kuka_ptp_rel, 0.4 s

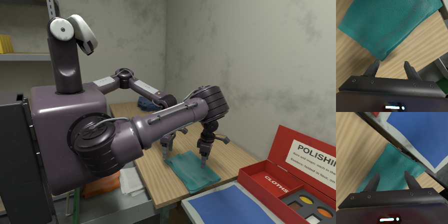R joints 108 15 -127 73 -64 26 28, 583 -123 912, 0 0 -100, -86 -51 0, 70. L joints 105 17 -113 94 -71 12 107, 479 49 912, 0 0 -100, -86 -51 0, 70. Torso joints 718. Base. Camera -21 -593 1441, 57 74 -34, 80 -60 3

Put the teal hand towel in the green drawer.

R: PTP_REL {A1 -3.19, A2 -5.07, A3 -0.41, A4 -11.42, A5 -1.52, A6 4.10, A7 -17.30}
L: PTP_REL {A1 -1.97, A2 -3.21, A3 2.29, A4 -1.98, A5 -1.21, A6 -1.80, A7 13.76}
